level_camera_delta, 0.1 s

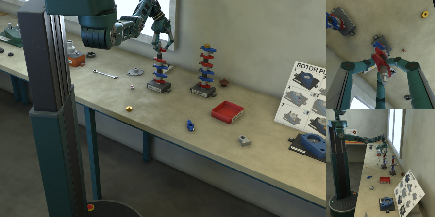R 7 802 1860, 0 100 -1, -99 0 15, 31, tips 0 -23 151, 22 13 151, -19 11 151. Base. Camera 1037, 1 53 85, 100 -2 0

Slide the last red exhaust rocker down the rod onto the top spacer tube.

R500514500500500500485t501500499i484498494m511500496
